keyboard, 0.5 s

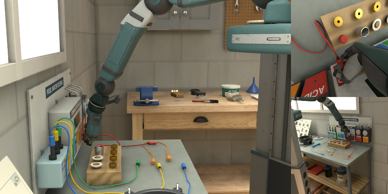R -238 379 1325, -53 56 64, 6 78 -63, 2, tips 18 35 106, 18 60 107, 6 45 63. Base. Camera 463, 0 17 99, 100 0 0

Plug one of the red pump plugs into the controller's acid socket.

> a6 s1 i1 q1 x2 thumb 4 18 -15 index 5 -16 -14
